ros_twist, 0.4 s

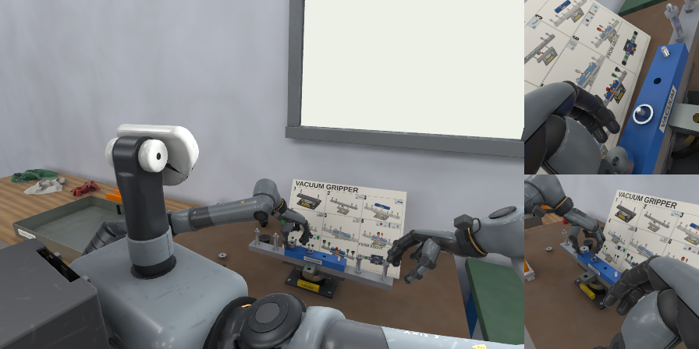R 463 -301 246, -38 44 -81, 77 64 0, 47, tips 17 15 124, 26 78 125, 6 79 124, -13 40 67. L 590 44 125, 0 1 -100, -86 51 0, 47, tips 17 -13 124, 26 -76 124, 6 -76 125, -13 -40 67. Base. Camera -158 -370 648, 76 56 -31, 59 -81 -1

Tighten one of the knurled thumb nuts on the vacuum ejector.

right_twist: {linear: {x: 0.000, y: 0.000, z: 0.000}, angular: {x: 0.00, y: 0.00, z: 0.00}}
right_gripper: {position: 0.047}
right_thumb: {thumb_x: 0.000, thumb_y: 0.000, thumb_z: 0.000}
right_index: {index_x: 0.000, index_y: 0.000, index_z: 0.000}
right_middle: {middle_x: 0.000, middle_y: 0.000, middle_z: 0.000}
right_ring: {ring_x: 0.000, ring_y: 0.000, ring_z: 0.000}
left_twist: {linear: {x: 0.055, y: 0.004, z: 0.000}, angular: {x: 0.00, y: 0.00, z: 0.00}}
left_gripper: {position: 0.033}
left_thumb: {thumb_x: -0.001, thumb_y: -0.007, thumb_z: 0.001}
left_index: {index_x: 0.000, index_y: 0.000, index_z: 0.000}
left_middle: {middle_x: 0.000, middle_y: 0.000, middle_z: 0.000}
left_ring: {ring_x: 0.000, ring_y: 0.000, ring_z: 0.000}
cmd_vel: {linear: {x: 0.000, y: 0.000}, angular: {z: 0.002}}
